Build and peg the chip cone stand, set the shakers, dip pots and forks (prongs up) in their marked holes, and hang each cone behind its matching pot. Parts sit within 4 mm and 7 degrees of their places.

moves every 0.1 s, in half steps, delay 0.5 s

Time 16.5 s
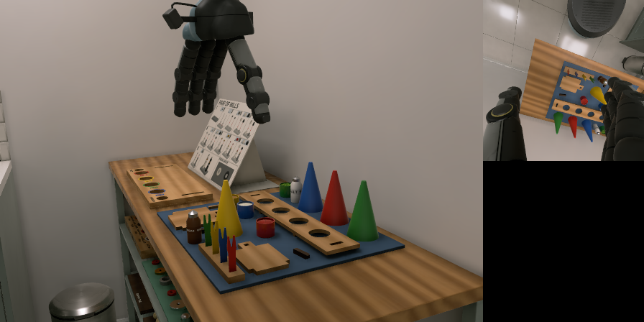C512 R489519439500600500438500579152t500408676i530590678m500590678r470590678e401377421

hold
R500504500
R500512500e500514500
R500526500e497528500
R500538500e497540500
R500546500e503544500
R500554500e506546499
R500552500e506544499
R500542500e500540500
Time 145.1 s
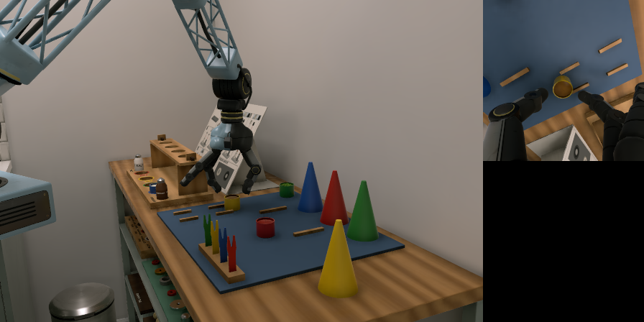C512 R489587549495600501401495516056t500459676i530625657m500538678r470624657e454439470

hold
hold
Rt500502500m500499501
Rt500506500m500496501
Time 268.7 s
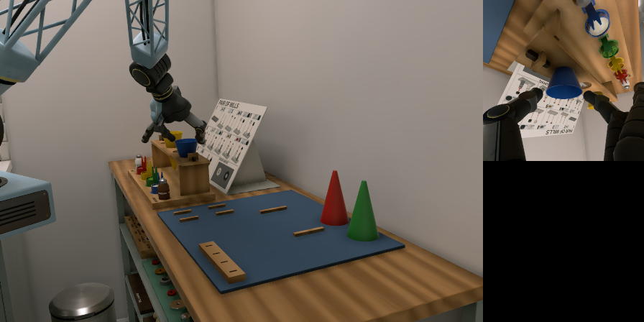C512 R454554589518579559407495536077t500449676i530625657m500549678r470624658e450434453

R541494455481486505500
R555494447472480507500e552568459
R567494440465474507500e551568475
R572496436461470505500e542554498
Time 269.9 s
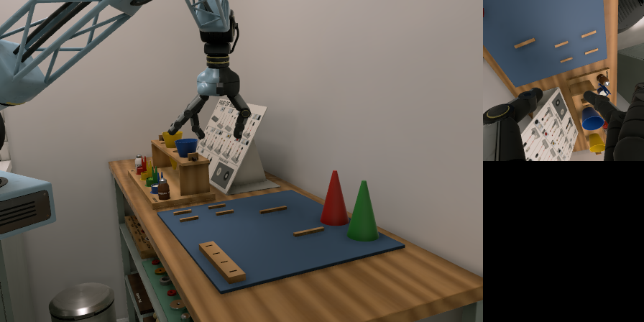C512 R486548555496600506400497491077t500449676i530624657m500549678r470623659e468457438

R577506449457466478500e497492548
R580506450460468475500e494492541
R582508448461468473500e495494532
R583510450462468471500e496494524
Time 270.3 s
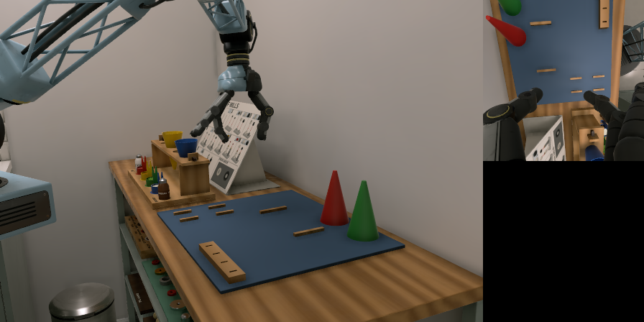C512 R500549544504598479405498470077t500449676i530624657m500549678r470623659e469457447

R587514452466468470500e498496517
R592518452469470471500e501502507
R592520455473472473500e505510503
R585522469480476478500e509514505
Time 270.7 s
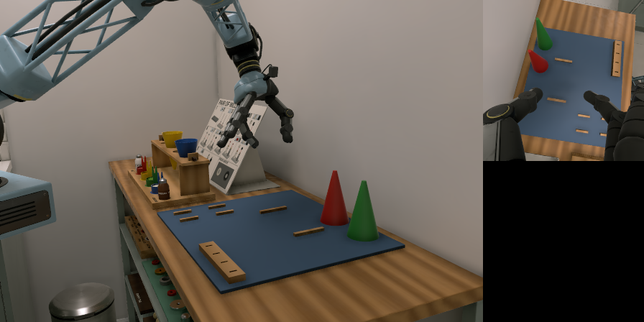C512 R517550532527585455415499448077t500449676i530624657m500549678r470623659e469455456

R570522483485482481500e512518509
R552520498490488485500e513522513
R534518504494492489500
R517510505
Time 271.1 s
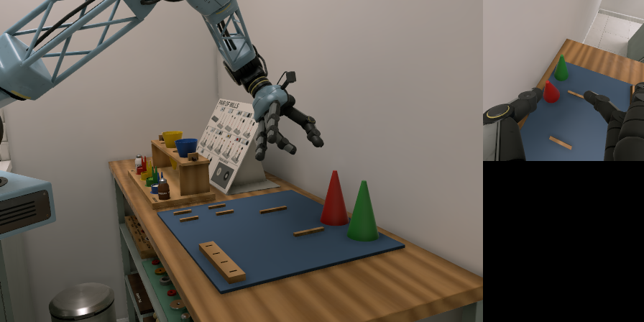C512 R539553520555564446431499428077t500449676i530624657m500549678r470623659e469456459

hold
hold
hold
R500512503
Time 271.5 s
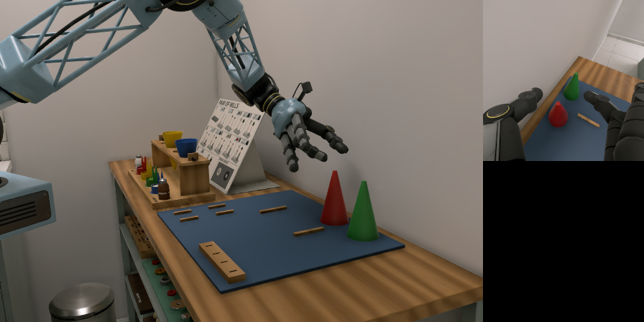C512 R551558519566554447438499422077t500449676i530624657m500549678r470623659e472460462

R497528505
R499548506e517530509
R500562503e522540508
R500572500e523544510
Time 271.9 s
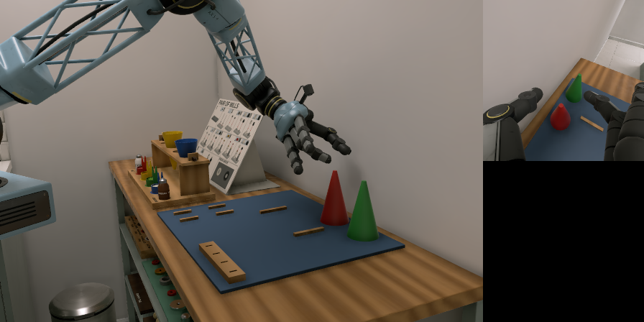C512 R552558519567553448438500421077t500449676i530624657m500549678r470623659e472461462

R500572500e521544511
R500570500e520544512
R500570500e520544512
R500570503e520546512
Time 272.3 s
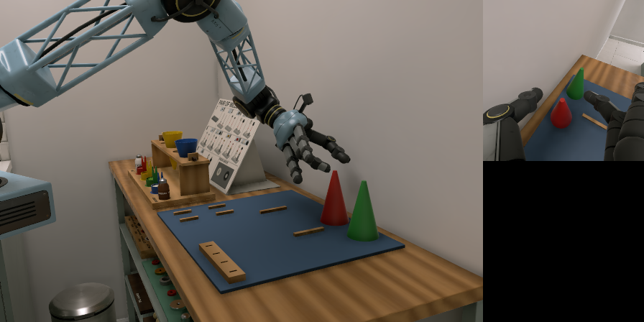C512 R552568520566553448438500421077t500449676i530624657m500549678r470623659e475467464

R500568500e517544512
R500552500e512534509
R500530500e507520505
R498512501
